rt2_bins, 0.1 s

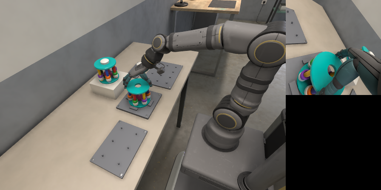R 443 3 104, 2 -1 -100, 90 43 1, 81, tips 13 -18 99, 18 95 101, 3 95 102. Base. Camera 163 454 545, 36 -63 -68, -90 -44 -7

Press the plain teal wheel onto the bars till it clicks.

0 128 128 125 128 128 128 0 128 132 128 128 125 129 128 125 129 128 128 128
